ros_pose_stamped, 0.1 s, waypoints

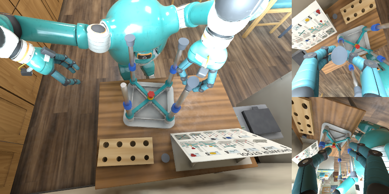R 300 -361 366, 0 48 -88, -100 -1 -1, 44, tips 0 -31 145, 12 30 147, -12 30 146. L 518 -10 431, 10 -7 -99, -76 -65 -3, 19, tips 0 18 144, 12 -18 146, -12 -19 145. Base. Camera 669 -243 787, -40 20 -89, 38 92 4
right_pose: {position: {x: 0.2997, y: -0.3609, z: 0.3659}, orientation: {x: -0.690, y: 0.679, z: 0.173, w: 0.178}}
right_gripper: {position: 0.0442}
right_thumb: {thumb_x: 0.0000, thumb_y: -0.0311, thumb_z: 0.1453}
right_index: {index_x: 0.0115, index_y: 0.0303, index_z: 0.1469}
right_middle: {middle_x: -0.0115, middle_y: 0.0300, middle_z: 0.1464}
left_pose: {position: {x: 0.5180, y: -0.0103, z: 0.4310}, orientation: {x: 0.906, y: -0.419, z: 0.060, w: 0.011}}
left_gripper: {position: 0.0191}
left_thumb: {thumb_x: 0.0000, thumb_y: 0.0179, thumb_z: 0.1441}
left_index: {index_x: 0.0115, index_y: -0.0177, index_z: 0.1456}
left_middle: {middle_x: -0.0115, middle_y: -0.0189, middle_z: 0.1453}
base: {forward: 0.0000, left: 0.0000, turn_left: 0.000}

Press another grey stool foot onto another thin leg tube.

right_pose: {position: {x: 0.2993, y: -0.3607, z: 0.3663}, orientation: {x: -0.690, y: 0.679, z: 0.173, w: 0.179}}
right_gripper: {position: 0.0439}
right_thumb: {thumb_x: 0.0000, thumb_y: -0.0307, thumb_z: 0.1454}
right_index: {index_x: 0.0115, index_y: 0.0302, index_z: 0.1473}
right_middle: {middle_x: -0.0115, middle_y: 0.0303, middle_z: 0.1465}
left_pose: {position: {x: 0.5172, y: -0.0122, z: 0.4290}, orientation: {x: 0.905, y: -0.418, z: 0.064, w: 0.031}}
left_gripper: {position: 0.0051}
left_thumb: {thumb_x: 0.0000, thumb_y: -0.0092, thumb_z: 0.1306}
left_index: {index_x: 0.0115, index_y: 0.0033, index_z: 0.1366}
left_middle: {middle_x: -0.0115, middle_y: 0.0041, middle_z: 0.1358}
base: {forward: -0.0001, left: 0.0000, turn_left: 0.000}
